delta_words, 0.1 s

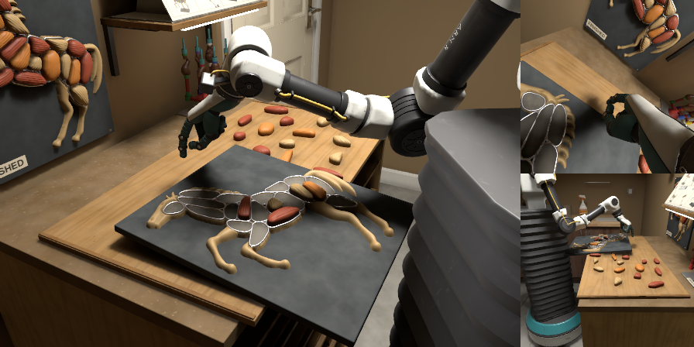R -100 375 775, 9 99 -5, -86 10 51, 0, tips 32 78 95, 29 110 121, 5 40 64, -10 38 59, -22 37 54. Base. Camera 471, -1 47 88, 100 1 0

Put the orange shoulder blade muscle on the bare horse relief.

R right 15 up 7 near 24 tipaway 4 tipleft 7t500500500i500500500m500500500r500499500l500500501 B500500500
